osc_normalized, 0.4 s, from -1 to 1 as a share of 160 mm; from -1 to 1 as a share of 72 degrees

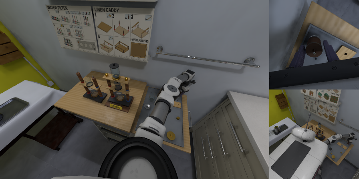R 839 -379 18, 0 -1 -100, -90 -43 0, 47. Base. Head 4 47. Camera 249 6 672, 68 5 -73, 7 -100 0

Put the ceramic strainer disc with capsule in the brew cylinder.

[-0.001, -0.002, 0.142, 0.001, 0.000, 0.003, 0.14, 0.000, 0.000, 0.000, 0.000, 0.000]
